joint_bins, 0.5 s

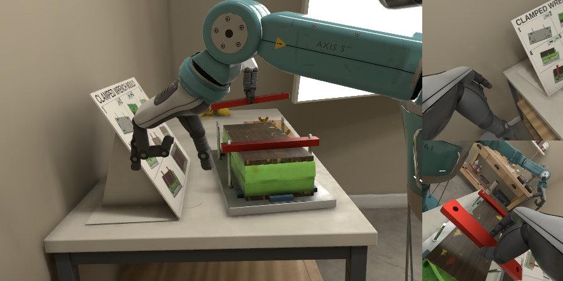R joints 111 27 -75 68 122 -92 -60, 564 -108 996, 0 0 -100, -30 95 0, 12, tips 17 28 124, 16 66 125, 7 45 63. L joints 115 74 -85 83 96 -63 23, 610 447 977, 6 -33 -94, -99 -14 -1, 62, tips 15 5 124, 15 -99 125, 6 -43 74. Torso joints 167. Base. Camera 426 947 1136, 23 -94 -24, -97 -22 -5

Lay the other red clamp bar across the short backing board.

108 145 130 162 113 156 122 0 128 128 128 128 128 128 128 128 128 128 128 128 128 128 128 128 163 128 128 128 128 128 128 128 128 128 128 128 128 128
